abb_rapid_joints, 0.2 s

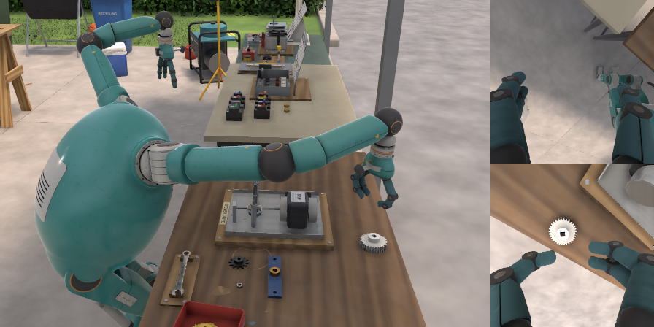R joints 116 87 -74 56 100 -104 -100, 557 -524 139, -2 7 -100, -13 99 7, 41, tips 0 -30 130, 12 28 131, -12 29 131. L joints 72 134 -33 99 -53 99 -85, 349 499 237, 0 0 -100, 0 -100 0, 126, tips 0 75 145, 12 -74 147, -12 -74 147. Torso joints 352. Base. Camera -293 -1423 829, 41 80 -44, 89 -46 0
T_ROB_R: MoveAbsJ [115.9,87.0,-73.5,55.8,100.5,-103.8,-100.1], vmax, fine, tool0;
T_ROB_R: g_MoveTo 41.4;
T_ROB_R: Set_thumb [0.0,-29.9,129.6];
T_ROB_R: Set_index [11.5,28.5,130.7];
T_ROB_R: Set_middle [-11.5,28.7,130.8];
T_ROB_L: MoveAbsJ [72.3,134.4,-32.9,99.4,-53.1,99.3,-84.9], vmax, fine, tool0;
T_ROB_L: g_MoveTo 126.1;
T_ROB_L: Set_thumb [0.0,75.1,145.4];
T_ROB_L: Set_index [11.5,-74.1,146.5];
T_ROB_L: Set_middle [-11.5,-74.1,146.5];
Set_torso [351.5];
Set_base [0.0,0.0,0.0];

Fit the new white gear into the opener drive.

T_ROB_R: MoveAbsJ [111.1,86.2,-73.3,55.1,100.6,-99.1,-104.1], vmax, fine, tool0;
T_ROB_R: g_MoveTo 41.6;
T_ROB_R: Set_thumb [0.0,-29.8,129.7];
T_ROB_R: Set_index [11.5,29.1,130.5];
T_ROB_R: Set_middle [-11.5,28.8,130.7];
T_ROB_L: MoveAbsJ [72.3,134.4,-33.0,99.4,-53.1,99.3,-84.9], vmax, fine, tool0;
Set_base [-0.1,-0.1,0.0];
